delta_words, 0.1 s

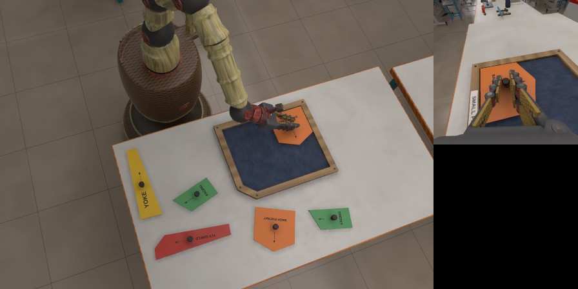R 369 1297 607, 79 60 13, 16 1 -99, 19. Base. Camera 1346, 5 93 36, 100 -6 0

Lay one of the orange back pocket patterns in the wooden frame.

R right 1 down 2 away 3 close 18 B500500500
